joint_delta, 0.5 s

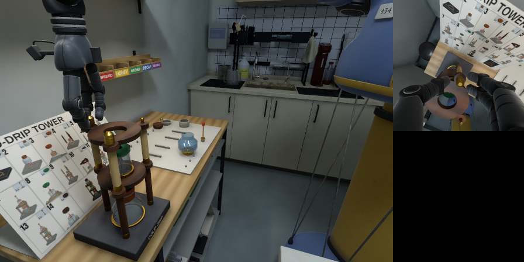R joints 103 -1 -125 46 -73 32 -125, 1014 6 320, 1 -2 -100, -11 -99 2, 35, tips 0 -29 177, 15 28 178, -15 29 178. Torso joints 846. Base. Camera 873 518 492, -21 -89 -40, -97 23 1

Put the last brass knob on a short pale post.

R504500500500497503498507t500496500i500504500m500502500 B500500500
